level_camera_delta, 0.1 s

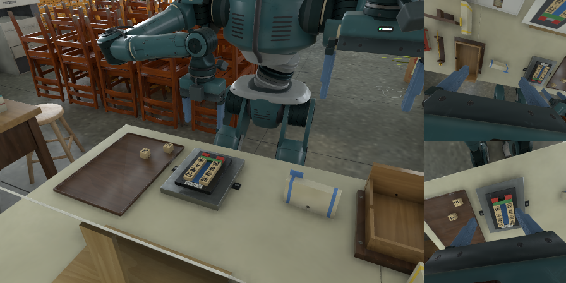R -30 377 691, -1 100 0, 91 1 -41, 85. L 240 192 424, 0 100 0, -91 0 42, 110. Base. Camera 538, -1 54 84, 100 2 0

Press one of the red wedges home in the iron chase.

R499479497501500500525 L500500500
